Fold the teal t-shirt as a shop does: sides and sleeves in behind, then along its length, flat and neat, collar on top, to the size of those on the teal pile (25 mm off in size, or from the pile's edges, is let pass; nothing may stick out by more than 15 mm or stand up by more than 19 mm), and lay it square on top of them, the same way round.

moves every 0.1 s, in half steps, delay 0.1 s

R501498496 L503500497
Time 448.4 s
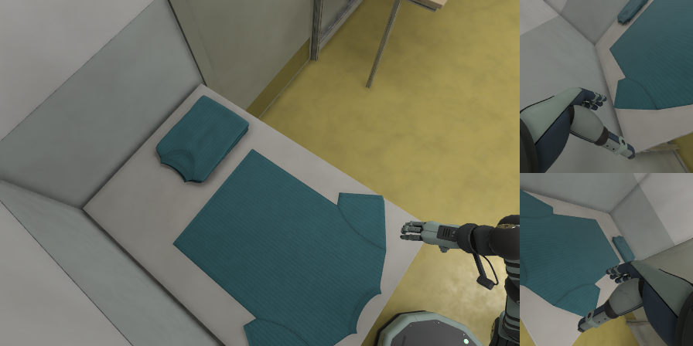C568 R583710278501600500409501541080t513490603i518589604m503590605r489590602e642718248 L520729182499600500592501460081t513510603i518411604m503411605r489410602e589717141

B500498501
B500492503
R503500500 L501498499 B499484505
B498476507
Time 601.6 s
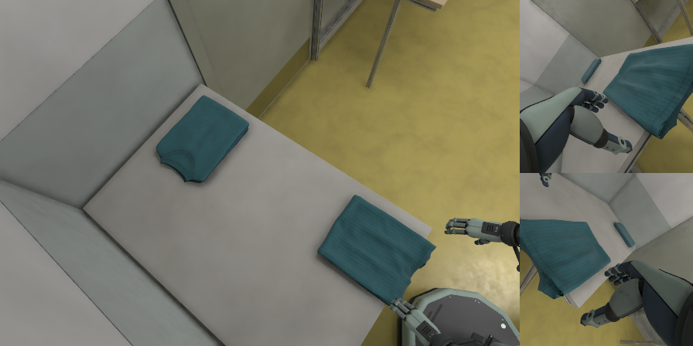C568 R626747286491600503410491542074t512496604i518583605m503583605r490583602e705666303 L578752233488598518561522424075t512504604i518417605m504417605r489417602e580665155

R494522486509496520500i500501500m500501500 L520518491516508512500i500499500m500499500r500499500
R496522487509494520500r500501500 L518518493516508512500m500499500
R497522489510494521500 L517518494516508510500
R500522492509496520500t500499500m500501500r500501500 L517518494516510510500t501501500m500499500
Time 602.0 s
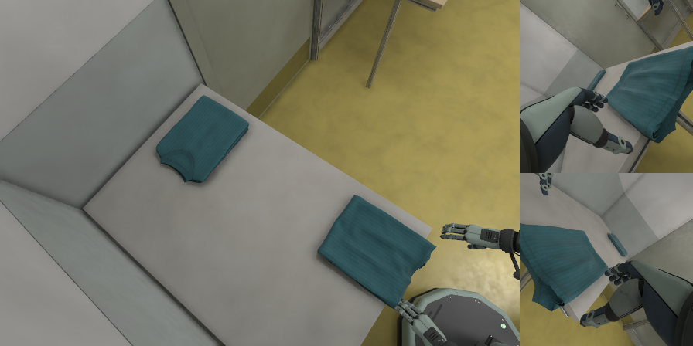C568 R624752284476597509410475537076t512495604i518584605m503583605r490584602e705674306 L582756232480593530553536423077t512505604i518416605m504416605r489416602e575678147

R500522492507496518500 L513516493517510508500
R503522491506494520500i500501500m500501500r500501500e550598520 L507516493517508508500t500501500i500499500m500499500r500499500e504598465
R506524497506492520500e558612514 L506518494519508510500
R506524503506492520500e547606503 L506520494519510510500
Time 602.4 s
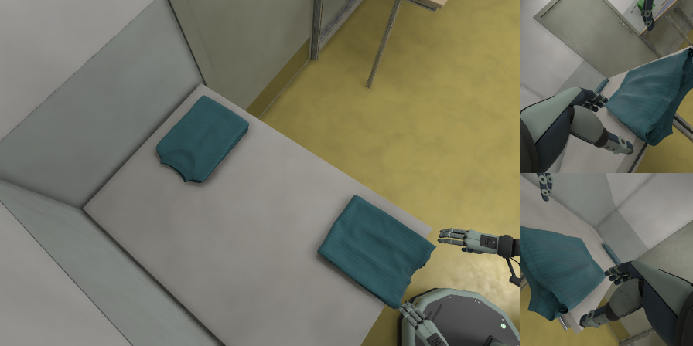C568 R623757281462592513414460531077t512494604i518584605m503584605r490585602e712690311 L584760230477588541547547425078t513506604i518415605m504415605r489415602e574700135

R507526501506490523500t500499500m500501500r500501500e530592495 L507524496520512511500t500501500m500499500r500499500
R507528496506486525500t500500501r500500499e515576493 L508528494523512511500
R510530496506486528500t500499500i499501500m500501500r500501500 L510530493523512511500i500499500m500499500
R510534493506486528500i499500500 L510532493523512511500
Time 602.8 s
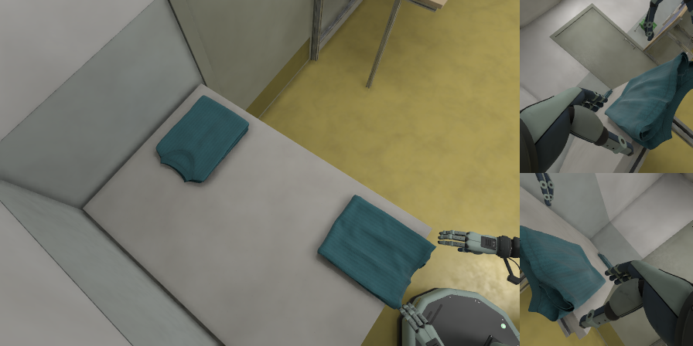C568 R624763282448584513419446523079t512493604i518585605m503585605r490585602e720710311 L585765229475580555537561429080t512507604i518414605m504414605r489414602e576713134

R510532490506486528500t500499500i500501500m500501500r500502500 L508530494521512509500m500499500r500499500
R511532488506488525500i500501500m500502500 L508532494521512509500t500501500
R513532490505488524500 L508530494521510509500m500499500
R511532491505488524500 L508528494520510508500e517546502
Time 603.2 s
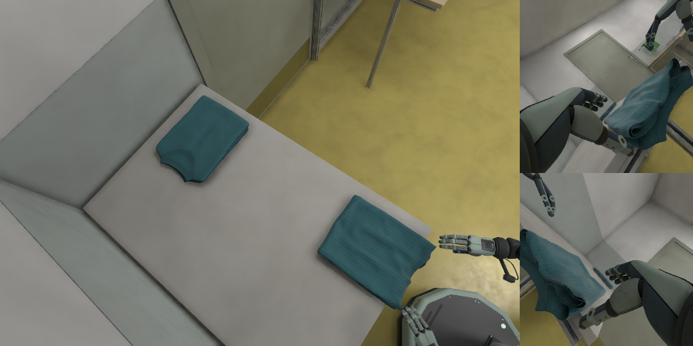C568 R626770280431572511429430513080t512493604i518587605m503586605r489587602e720721308 L587772228475567569525574437081t512508604i518413605m504414605r489413602e577722136

R511530491505488524500t500499500r500501500 L508526494520510508500m500499500r501499500e521548495
R511526491505488524500 L507526493521506509500e524552498
R508526491505492524500e493548479 L508524494523504508500r500499500e527556504
R507524493502498524500e498558470 L508522494521502507500e531556505
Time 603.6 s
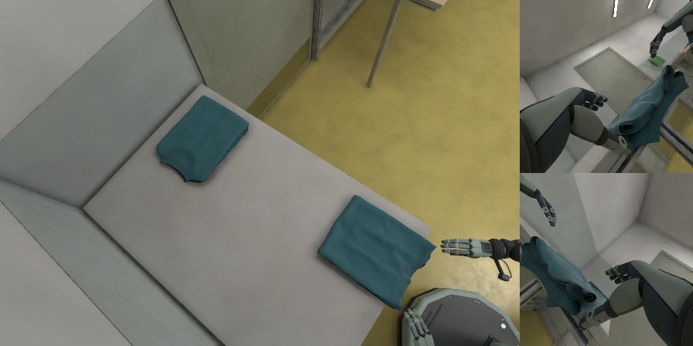C568 R628777278419558506442418504080t512491604i518587605m503587605r489588602e718730305 L588778227476554581516584449081t512508604i518413605m504413605r490412602e581733136

R507524493501500525500e502560466 L508520497521500507500e534556508
R507522493502500524500e501560462 L508520497521498507500e540556508
R508522494502500524500e502558460 L507520496521500507500e545556502
R507520496500500523500e502554458 L507518496520500505500e548552496
